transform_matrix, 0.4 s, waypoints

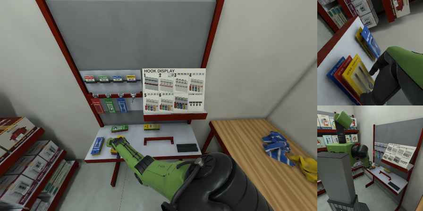R 686 -152 69, 34 -42 -84, 78 63 0, 29, tips 15 16 124, 15 77 126, 6 44 74, -10 40 66. Base. Head -44 38. Camera 112 -61 832, 56 -55 -62, -70 -71 0
matrix: -0.529 0.776 0.345 0.686 0.650 0.631 -0.423 -0.152 -0.546 0.000 -0.838 0.069; gripper: 0.029; thumb: 0.015 0.016 0.124; index: 0.015 0.077 0.126; middle: 0.006 0.044 0.074; ring: -0.010 0.040 0.066
base: 0.000 0.000 0.000
head: -0.775 0.664

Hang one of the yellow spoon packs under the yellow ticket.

matrix: -0.529 0.775 0.345 0.686 0.650 0.632 -0.422 -0.152 -0.545 0.001 -0.838 0.069; gripper: 0.011; thumb: 0.016 0.020 0.124; index: 0.016 0.070 0.125; ring: -0.010 0.041 0.065
head: -0.774 0.665
